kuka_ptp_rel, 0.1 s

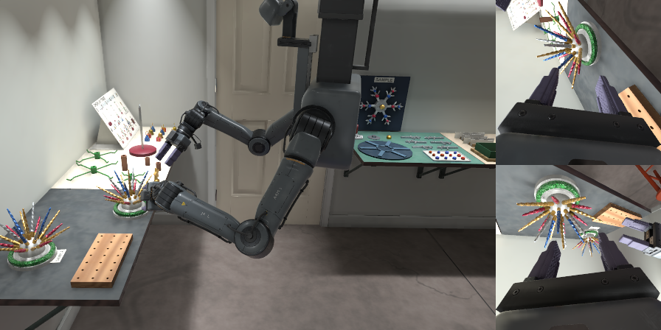R joints 43 3 -12 80 -83 -49 50, 631 -4 977, 41 59 -69, -82 57 0, 65. L joints 17 39 -15 100 -47 -15 120, 603 203 911, 66 -58 -47, -15 51 -85, 63. Torso joints 388. Base. Camera -52 1368 1594, 22 -90 -39, -97 -25 3

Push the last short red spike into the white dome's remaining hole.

R: PTP_REL {A1 0.01, A2 0.05, A3 0.03, A4 0.00, A5 -0.06, A6 0.02, A7 0.01}
R: GRIP(94.0)
L: PTP_REL {A1 0.01, A2 -0.07, A3 -0.05, A4 -0.01, A5 0.04, A6 -0.04, A7 -0.02}
L: GRIP(94.0)
